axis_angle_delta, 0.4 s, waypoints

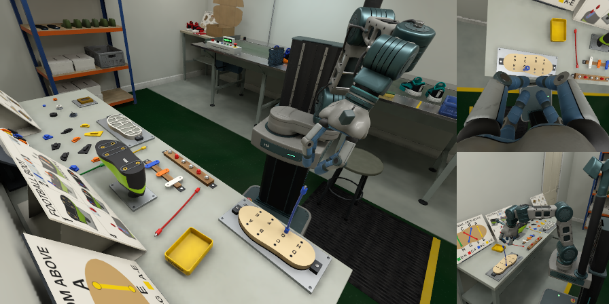R 466 224 275, 29 -21 -93, -70 -72 -5, 24, tips 0 -22 157, 21 0 157, 0 22 158, -21 0 157. Base. Camera 982 288 609, -70 -43 -57, -56 82 7

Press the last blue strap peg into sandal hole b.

position: 0.9 1.3 -0.6; rotation: -0.73 0.21 -0.65 4.5; gripper: 2.5; thumb: 0.0 0.0 0.0; index: 0.1 0.0 0.0; middle: 0.0 0.0 0.0; ring: -0.1 0.0 0.0
base: 0.0 0.0 0.0
